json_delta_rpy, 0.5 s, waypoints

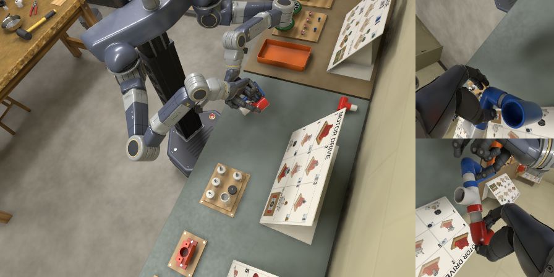R 522 19 298, 85 28 -45, -45 83 -33, 33, tips 15 22 124, 23 67 125, 7 74 125, -10 42 56, -22 42 51. L 405 51 181, 82 -13 -56, 51 62 60, 50, tips 15 -13 125, 24 -79 126, 6 -78 126, -10 -42 58, -22 -40 53. Base. Camera 886 -389 1072, -45 22 -87, 68 72 -16

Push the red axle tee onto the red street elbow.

{"right": {"position": {"x": -0.1, "y": -0.1, "z": 0.7}, "rotation": {"roll": 0.2, "pitch": 0.1, "yaw": -0.1}, "grip": 0.19, "thumb": {"thumb_x": 4.1, "thumb_y": 30.5, "thumb_z": -9.9}, "index": {"index_x": -1.4, "index_y": -13.3, "index_z": -3.9}, "middle": {"middle_x": -1.2, "middle_y": -17.0, "middle_z": -4.7}, "ring": {"ring_x": -0.4, "ring_y": 0.3, "ring_z": -0.3}, "little": {"little_x": 0.6, "little_y": -0.7, "little_z": 0.5}}, "left": {"position": {"x": -0.1, "y": 0.2, "z": 0.0}, "grip": 0.95, "thumb": {"thumb_x": 0.0, "thumb_y": 20.0, "thumb_z": 0.0}, "index": {"index_x": -0.7, "index_y": -20.3, "index_z": -0.3}, "middle": {"middle_x": 0.0, "middle_y": -22.0, "middle_z": 0.0}, "ring": {"ring_x": 0.1, "ring_y": 1.0, "ring_z": 5.5}, "little": {"little_x": 0.7, "little_y": 0.7, "little_z": 5.4}}}
